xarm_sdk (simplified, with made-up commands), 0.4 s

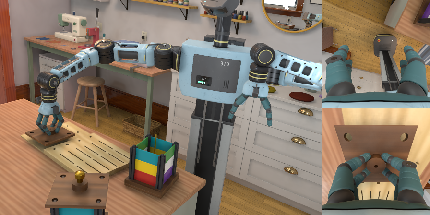R 366 -635 55, 0 0 -100, -93 36 0, 21, tips 19 -18 130, 19 19 130, -19 18 131, -19 -19 130. L 370 168 278, 0 0 -100, 0 -100 0, 112, tips 19 66 131, 19 -66 131, -19 -66 131, -19 66 131. Base. Camera 1513 147 712, -90 -24 -36, -28 96 8
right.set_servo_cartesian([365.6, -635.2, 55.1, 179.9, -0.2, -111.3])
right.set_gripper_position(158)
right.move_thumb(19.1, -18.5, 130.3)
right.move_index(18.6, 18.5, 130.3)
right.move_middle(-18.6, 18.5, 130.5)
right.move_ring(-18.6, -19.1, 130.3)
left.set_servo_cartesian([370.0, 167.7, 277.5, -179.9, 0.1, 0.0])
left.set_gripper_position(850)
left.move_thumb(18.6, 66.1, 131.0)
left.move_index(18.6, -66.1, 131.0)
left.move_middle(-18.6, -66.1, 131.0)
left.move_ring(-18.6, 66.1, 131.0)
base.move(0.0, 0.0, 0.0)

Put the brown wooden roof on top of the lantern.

right.set_servo_cartesian([382.4, -567.3, 106.7, 180.2, 0.1, -96.2])
right.set_gripper_position(37)
right.move_thumb(18.1, -8.5, 126.3)
right.move_index(18.6, 1.4, 123.2)
right.move_middle(-18.6, 1.4, 123.5)
right.move_ring(-18.6, -1.9, 123.1)
left.set_servo_cartesian([369.9, 168.2, 277.5, -179.9, 0.0, 0.0])
base.move(-0.2, -0.1, 0.0)
